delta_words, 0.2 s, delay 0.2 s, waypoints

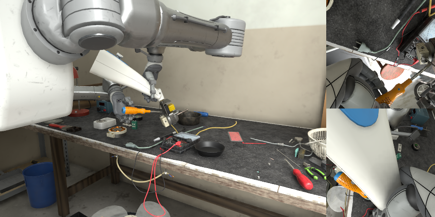R -48 174 972, 17 88 -45, -40 48 78, 9, tips 17 39 131, 26 67 134, 7 61 131, -10 74 130. L -126 222 958, 52 -7 -85, 2 -100 9, 18, tips 15 -32 134, 24 -65 135, 6 -67 135, -11 -65 131. Camera 389, 0 22 98, 100 1 0

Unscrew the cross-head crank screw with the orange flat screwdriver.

R left 1 up 3 tipright 1 close 9t492527488i499491498m499495498r499488496 L right 6 up 3 near 6 tipnear 2 ccw 4 close 15t494463483i498517493m499514494r500504499
